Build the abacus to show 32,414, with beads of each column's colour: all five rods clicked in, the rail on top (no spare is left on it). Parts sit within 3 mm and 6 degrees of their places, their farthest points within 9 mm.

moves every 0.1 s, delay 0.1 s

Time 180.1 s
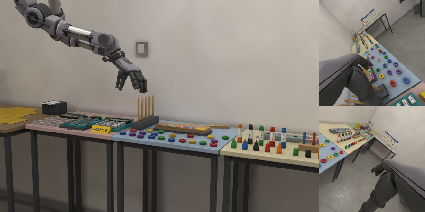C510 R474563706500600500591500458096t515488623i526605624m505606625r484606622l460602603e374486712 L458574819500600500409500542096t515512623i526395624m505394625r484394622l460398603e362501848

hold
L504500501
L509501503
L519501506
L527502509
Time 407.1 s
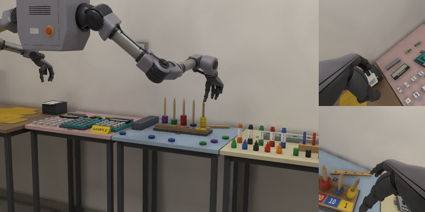C510 R566583800491599509551497586086t515496625i525596626m505598626r489540566l473538559e501543716 L331574893500600500453500412048t515485624i523422625m505422625r489460566l473462559e262508813

R455492499499485490500i500497500m500496500
R456496499498486491500t500494499i500497500m500495500
R465498500499489493500i500497500m500495500
R476499500499492495500i500497500m500495500
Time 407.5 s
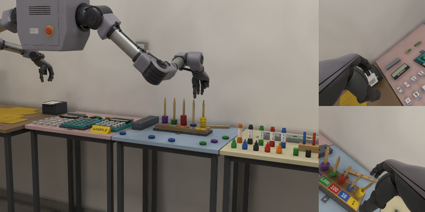C510 R548580800504600506531493595084t515494625i525592626m505593626r489540566l473538559e497544704 L330574893500600500453500412048t515485624i523422625m505422625r489460566l473462559e262508813

R489499500i500497500m500495500
R497500500500499500500i500497500m500495500
Ri500497500m500495500
R501500500i500497500m500495500
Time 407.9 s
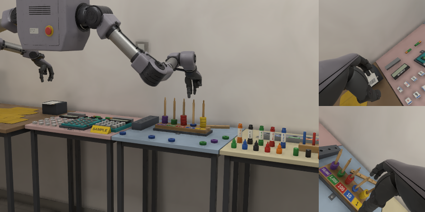C510 R544580800507600506526492596081t515492624i524588626m505587626r489540566l473538559e496545703 L330574893500600500453500412048t515485624i523422625m505422625r489460566l473462559e262508813

Ri500496500m500495500
Rm500495500 B500499501
Ri500496500m500495500 B499493506
Ri500496500m500495500 B497483515
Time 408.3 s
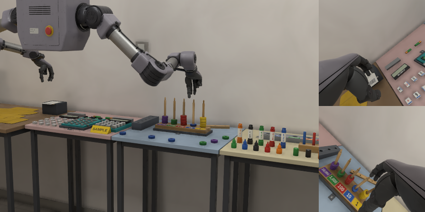C510 R544580800507600506526492596076t515492624i524584626m505581626r489540566l473538559e497544703 L330574892500600500454500411048t515485624i523422625m505422625r489460566l473462559e263508812

Ri500496500m500495500 B495471526
Ri500496500m500494500 B493461535
Ri500495500m500495500 B492451544
Ri500495500m500494500 B491444550
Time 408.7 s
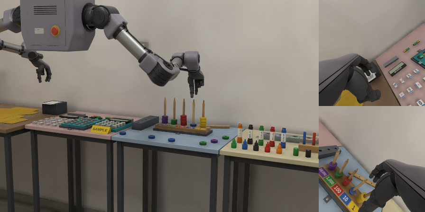C510 R549580805506600506518493598070t515492624i523579626m505574626r489540566l473538559e513545705 L329574880500600500461500408048t515485624i523422625m505422625r489460566l473462559e269508791

Ri499494500m500494500 B491438556
Ri499494500m500494500 B491435559
Ri499494500m500494500 B491432562
Ri499494500m500494500 B490431562
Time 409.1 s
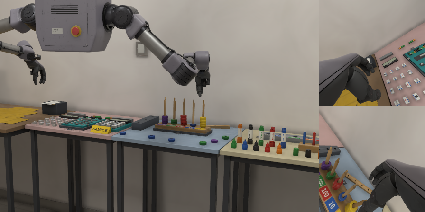C510 R558580817505600507502493600063t515492624i523572626m505567626r489540566l473538559e539545713 L329574854500600500477500403048t515485624i523422625m505422625r489460566l473462559e285508756

Ri499493500m500494500 B490432561
Ri499493500m500494500 B491435558
Ri499493500m500494500 B492439555
Ri499493500m500494500 B492447548
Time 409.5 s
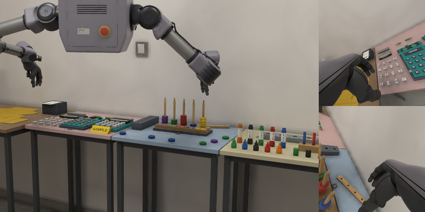C510 R565580829504600508487493599056t515492624i522565626m505561626r489540566l473538559e559545721 L333574831500600500492500400048t515485624i523422625m505422625r489460566l473462559e301508731

Ri499493499m500494499 B493456540
Ri499493499m500494499 B495466531
Ri499494500m500495500 B496476523
Ri500495500m500497500 B498487512
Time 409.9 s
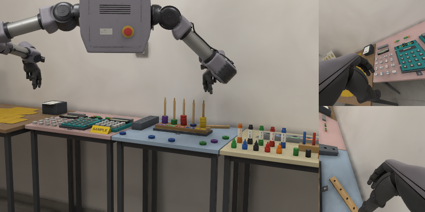C510 R570580840503600508474493596047t515492624i521556625m505552625r489540566l473538559e578545734 L339574812500600500505500400048t515485624i523422625m505422625r489460566l473462559e321509708

Rt500502501i500499500m500499500
Rt500508502i500498499m500498499r500500499
Rt500502500i500498500m500500501r500501500
Rt500503499m500500501
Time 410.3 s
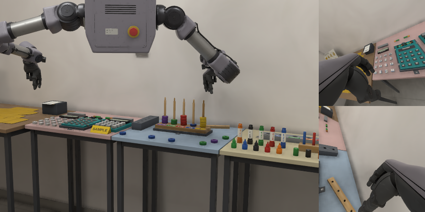C510 R570580842502600509473492596040t515496625i521552625m505550625r489540566l473538559e579544734 L339574810500600500506500400048t515485624i523422625m505422625r489460566l473462559e322508707

Rm500501500r500500501
Rt500503500
Rt500505500
Rt500506500
